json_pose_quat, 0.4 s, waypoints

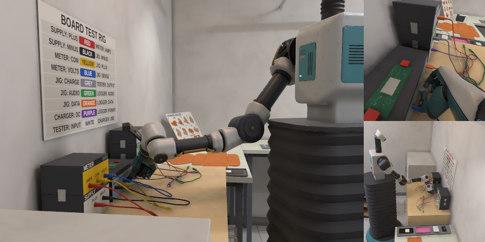R 595 -240 900, 50 -7 -86, -35 -93 -13, 0, tips 17 36 106, 18 58 109, 7 45 63, -10 43 56, -22 42 51. Base. Camera 604 843 1198, -18 -98 -8, -98 18 -1
{"arm": {"position": [0.595, -0.240, 0.900], "rotation": [0.017, -0.946, 0.188, -0.263], "gripper": 0.000, "thumb": [0.017, 0.036, 0.106], "index": [0.018, 0.058, 0.109], "middle": [0.007, 0.045, 0.063], "ring": [-0.010, 0.043, 0.056], "little": [-0.022, 0.042, 0.051]}, "base": [0.000, 0.000, 0.000]}

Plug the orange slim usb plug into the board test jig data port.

{"arm": {"position": [0.599, -0.239, 0.902], "rotation": [0.018, -0.947, 0.184, -0.264], "thumb": [0.020, 0.054, 0.094], "index": [0.023, 0.036, 0.094], "middle": [0.007, 0.044, 0.063], "little": [-0.021, 0.041, 0.052]}}
